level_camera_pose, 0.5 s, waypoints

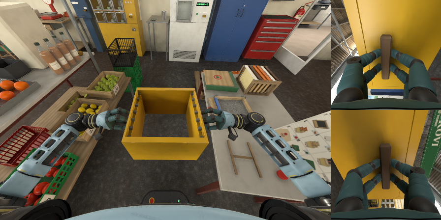R 155 398 280, -100 0 7, 0 -100 1, 13, tips 19 -15 130, 19 14 130, -19 14 130, -19 -15 130. L -154 398 281, 100 0 7, 0 100 -2, 12, tips 18 14 130, 19 -14 130, -19 -15 130, -19 14 130. Base. Head 0 50. Camera 1520, 0 77 64, 100 0 0
R539600320400500507500400501013t500500500i500500500m500500500r500500500 L462600320600500507500600498012t500500500i500500500m500500500r500500500 B500500500 E500500

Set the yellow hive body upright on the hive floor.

R539599320400500506500400502000t500533480i500454461m499453454r500547451 L462599320600500507500600498000t500468481i501548456m501548460r500453447 B641545328
